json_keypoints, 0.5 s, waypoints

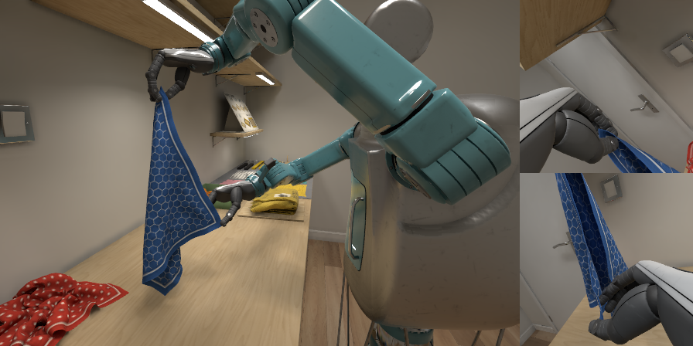R 465 73 974, 3 86 -50, 100 -1 5, 23, tips 15 28 125, 21 66 126, 4 66 126. L 569 112 1252, 26 38 -88, -51 -72 -47, 0, tips 15 -42 123, 21 -55 125, 4 -52 124. Base. Camera 251 617 1220, 19 -96 -22, -98 -20 1
{"right": {"points": [461.8, -30.3, 1034.8, 444.2, 73.4, 973.3, 486.7, 73.1, 975.3], "thumb": [14.8, 28.2, 124.8], "index": [21.4, 65.8, 125.7], "middle": [4.4, 65.8, 125.8]}, "left": {"points": [537.2, 65.5, 1358.5, 563.9, 104.4, 1247.8, 574.1, 118.8, 1257.1], "thumb": [15.0, -42.5, 122.7], "index": [20.7, -55.2, 124.7], "middle": [4.2, -52.4, 123.9]}, "base": [0.0, 0.0, 0.000]}

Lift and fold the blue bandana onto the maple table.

{"right": {"thumb": [14.9, 28.0, 124.8], "index": [21.3, 66.1, 125.7], "middle": [4.4, 65.9, 125.8]}, "left": {"points": [536.8, 66.6, 1359.0, 563.5, 103.9, 1247.6, 574.4, 119.3, 1257.4], "thumb": [16.5, -50.4, 119.7], "index": [20.7, -48.5, 122.6], "middle": [4.3, -51.4, 123.5]}, "base": [0.0, -0.4, 0.000]}
